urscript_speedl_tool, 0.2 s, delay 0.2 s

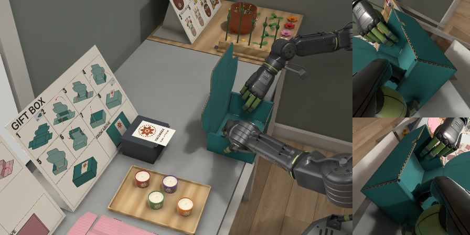R 261 907 1127, -39 91 12, -41 -6 -91, 25, tips 15 28 124, 24 69 125, 6 66 125, -10 40 65, -21 39 59. L 173 912 924, -37 90 23, -43 6 -90, 4, tips 14 -36 123, 24 -55 124, 7 -55 123, -10 -43 56, -22 -41 51. Base. Camera 948, 1 65 76, 100 -1 0

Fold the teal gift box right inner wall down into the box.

speedl(in_tool([-0.004, 0.000, -0.001, 0.27, -0.01, -0.12]), a=5) # right
rq_move(240) # right
set_thumb([0.000, 0.000, 0.000]) # right
set_index([0.000, 0.000, 0.000]) # right
set_middle([0.000, 0.000, 0.000]) # right
set_ring([0.000, -0.001, -0.008]) # right
set_little([0.003, 0.005, -0.005]) # right
speedl(in_tool([0.000, 0.002, 0.000, 0.00, 0.00, 0.00]), a=5) # left
rq_move(255) # left
set_thumb([0.000, 0.000, 0.000]) # left
set_index([-0.002, 0.006, -0.004]) # left
set_middle([0.000, 0.000, 0.000]) # left
set_ring([0.000, 0.000, 0.000]) # left
set_little([0.000, 0.000, 0.000]) # left
set_base([0.000, 0.000, 0.00])
